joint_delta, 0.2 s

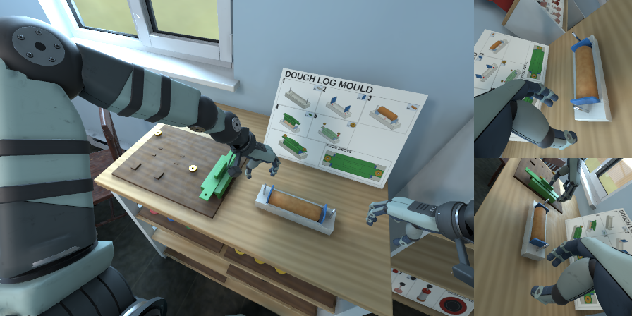R joints 148 52 33 123 28 -18 -75, 438 -177 958, 0 1 -100, 53 85 1, 44, tips 12 11 104, 20 67 105, 5 67 105, -9 34 56. L joints 144 28 23 114 8 -11 -58, 493 126 936, 1 3 -100, -63 78 1, 54, tips 12 -6 104, 20 -72 106, 5 -73 106, -8 -34 55. Torso joints 667. Base. Head 24 47. Camera 127 33 1400, 62 28 -73, 41 -91 0

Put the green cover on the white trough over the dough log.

Rt500500500i500500500m500500500r500501500 L494528468461463409386500t500500500i500500500m500499500r500500500 B500500500
